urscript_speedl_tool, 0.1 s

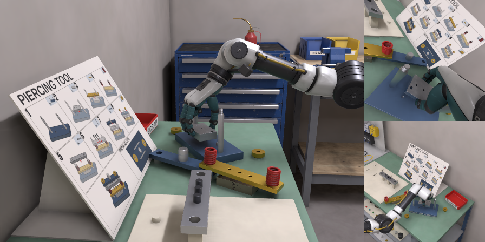R 48 340 955, 2 100 0, -93 2 -38, 46, tips 15 16 124, 24 76 125, 7 77 126, -10 43 56, -22 42 51. Base. Camera 1263, -1 31 95, 100 2 0

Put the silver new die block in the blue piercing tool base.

speedl(in_tool([0.001, -0.030, 0.015, 0.00, 0.00, 0.00]), a=5)
rq_move(172)
set_thumb([0.000, 0.000, 0.000])
set_index([0.000, 0.000, 0.000])
set_middle([0.000, 0.000, 0.000])
set_ring([0.000, 0.000, 0.000])
set_little([0.000, 0.000, 0.000])
set_base([0.000, 0.000, 0.00])
